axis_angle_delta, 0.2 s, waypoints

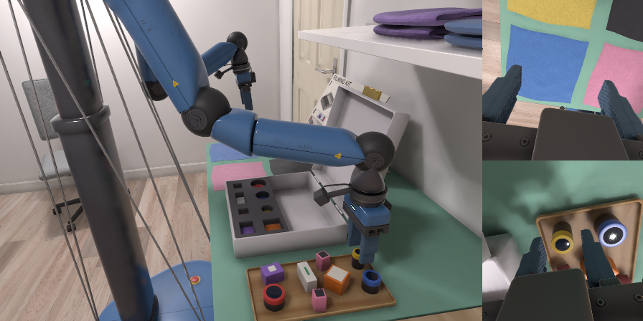R 511 -387 52, 0 0 -100, 0 -100 0, 44. L 371 290 203, 10 0 -99, 0 -100 0, 94. Base. Camera 228 -870 517, 8 90 -43, 99 -12 -6

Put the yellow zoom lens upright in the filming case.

right position: 0.0 0.0 -1.0; rotation: -0.24 -0.97 0.06 0.1; gripper: 4.3
left position: 0.0 0.0 0.0
base: 0.0 0.0 0.0
